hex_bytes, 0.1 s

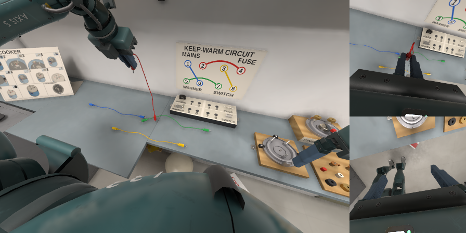R 357 279 94, 0 100 0, 95 0 -31, 110. L -154 174 417, 14 86 49, 96 1 -29, 13. Base. Head 18 47. Camera 1408, 0 73 68, 100 0 0

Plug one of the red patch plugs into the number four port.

8008008008008008000008309277978738A2957FFF800800800800800
